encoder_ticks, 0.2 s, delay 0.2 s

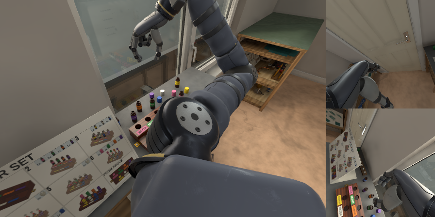R joints 110 123 -60 115 112 -100 -11, 222 -516 398, 0 1 -100, 98 18 0, 41, tips 15 19 124, 24 75 125, 6 75 125, -10 40 66, -21 39 60. L joints 104 67 -54 113 88 -107 43, 440 320 475, 0 0 -100, -100 0 0, 96, tips 15 12 123, 21 -106 124, 4 -106 125, -13 -107 122, -28 -104 102. Torso joints 711. Base. Head -77 46. Camera 68 -79 624, 16 -68 -72, -97 -22 0
3294,3443,1362,3358,3320,911,1924,41,15,19,124,24,75,125,6,75,125,-10,40,66,-21,39,60,3232,2809,1438,3334,3046,827,2537,96,15,12,123,21,-106,124,4,-106,125,-13,-107,122,-28,-104,102,711,0,0,2048,1171,2572

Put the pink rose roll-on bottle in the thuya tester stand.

3249,3513,1307,3188,3313,924,1656,41,15,19,124,24,74,125,6,75,125,-10,40,67,-21,39,60,3232,2810,1438,3335,3046,827,2538,96,15,12,123,21,-106,124,4,-106,125,-13,-107,122,-28,-104,102,712,0,0,2048,1172,2572
